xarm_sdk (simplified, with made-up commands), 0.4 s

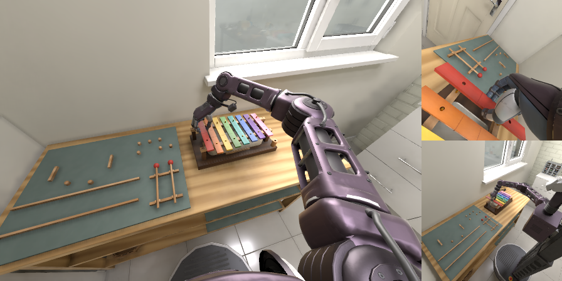R 557 -85 148, 0 0 -100, -4 100 0, 21, tips 12 22 104, 20 56 105, 5 56 105, -8 35 47, -18 35 43. Base. Head -13 47. Camera 129 -20 545, 66 -15 -74, -22 -97 0
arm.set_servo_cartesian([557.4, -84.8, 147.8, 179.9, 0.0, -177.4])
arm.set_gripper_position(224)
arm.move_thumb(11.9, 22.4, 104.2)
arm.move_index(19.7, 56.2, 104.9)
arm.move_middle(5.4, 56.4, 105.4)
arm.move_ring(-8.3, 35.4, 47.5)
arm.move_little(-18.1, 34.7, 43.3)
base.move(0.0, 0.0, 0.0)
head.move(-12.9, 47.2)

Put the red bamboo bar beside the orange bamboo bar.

arm.set_servo_cartesian([557.1, -86.0, 135.1, 179.3, 3.6, -178.1])
arm.set_gripper_position(67)
arm.move_thumb(13.9, 35.4, 101.2)
arm.move_index(19.1, 50.2, 103.4)
arm.move_middle(4.8, 49.1, 102.3)
arm.move_ring(-8.3, 35.5, 47.2)
arm.move_little(-18.1, 35.7, 42.2)
base.move(0.0, 0.1, 0.0)
